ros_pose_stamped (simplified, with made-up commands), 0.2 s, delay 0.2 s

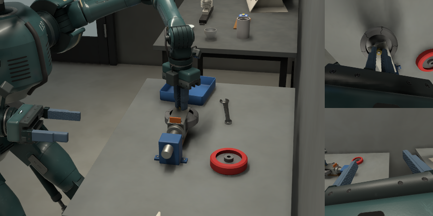R 438 -264 239, 92 38 -8, 39 -91 12, 110. L 498 181 95, -1 0 -100, 93 -36 0, 13. Base. Camera 1096 -1073 804, -41 79 -46, 89 45 -3
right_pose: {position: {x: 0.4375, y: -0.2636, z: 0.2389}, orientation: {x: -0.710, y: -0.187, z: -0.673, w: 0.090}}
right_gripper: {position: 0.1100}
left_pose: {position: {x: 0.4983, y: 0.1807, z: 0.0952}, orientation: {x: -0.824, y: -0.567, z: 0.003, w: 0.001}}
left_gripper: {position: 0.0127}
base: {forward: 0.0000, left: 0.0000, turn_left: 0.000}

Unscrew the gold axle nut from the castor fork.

right_pose: {position: {x: 0.4377, y: -0.2634, z: 0.2389}, orientation: {x: -0.710, y: -0.187, z: -0.673, w: 0.090}}
left_pose: {position: {x: 0.4990, y: 0.1814, z: 0.0953}, orientation: {x: -0.611, y: -0.792, z: 0.004, w: 0.003}}
left_gripper: {position: 0.0000}
base: {forward: -0.0002, left: -0.0001, turn_left: 0.000}
